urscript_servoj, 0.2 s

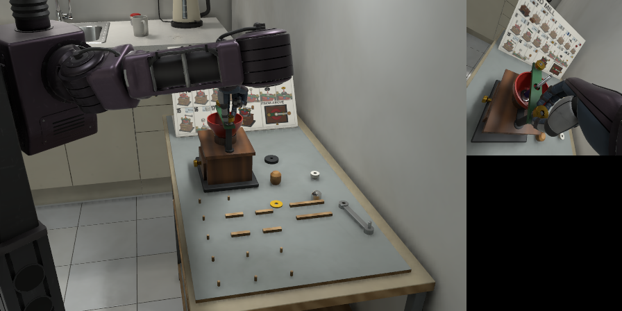R joints 113 60 -120 131 63 -49 53, 436 -136 211, -1 -1 -100, 87 48 -1, 19, tips 14 24 104, 21 55 105, 5 57 106, -9 34 51, -18 33 46. Torso joints 689. Base. Camera -319 -889 656, 63 62 -46, 70 -72 0
servoj([1.9746, 1.0426, -2.0984, 2.2901, 1.0946, -0.8630, 0.9329])
rq_move(195)
set_thumb([0.014, 0.024, 0.104])
set_index([0.021, 0.055, 0.105])
set_middle([0.005, 0.057, 0.106])
set_ring([-0.009, 0.034, 0.051])
set_little([-0.018, 0.033, 0.046])
set_torso([0.689])
set_base([0.000, 0.000, 0.0000])

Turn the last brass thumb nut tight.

servoj([1.9517, 0.9063, -2.0615, 2.3664, 0.9326, -1.2537, 1.6330])
rq_move(241)
set_thumb([0.013, 0.037, 0.100])
set_index([0.019, 0.048, 0.103])
set_middle([0.005, 0.047, 0.102])
set_ring([-0.009, 0.034, 0.049])
set_little([-0.017, 0.033, 0.045])
set_torso([0.688])
set_base([0.000, 0.000, -0.0003])
